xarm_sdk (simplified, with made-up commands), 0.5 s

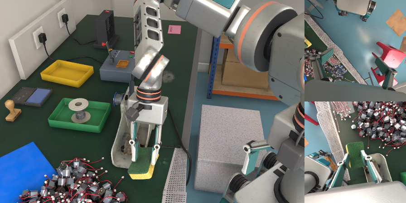R 542 -264 104, 19 16 -97, 66 -75 0, 43. L 479 93 273, 0 0 -100, 0 100 0, 144. Camera 843 213 723, -45 -66 -60, -82 57 0
right.set_servo_cartesian([542.1, -264.1, 104.3, 179.7, -14.6, 41.5])
right.set_gripper_position(252)
left.set_servo_cartesian([479.3, 92.7, 273.3, -180.0, 0.0, -179.9])
left.set_gripper_position(850)

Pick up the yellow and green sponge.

right.set_servo_cartesian([530.4, -237.6, 54.1, 180.2, -14.9, 65.5])
right.set_gripper_position(249)
left.set_servo_cartesian([479.3, 92.3, 273.7, -180.0, 0.0, -179.9])
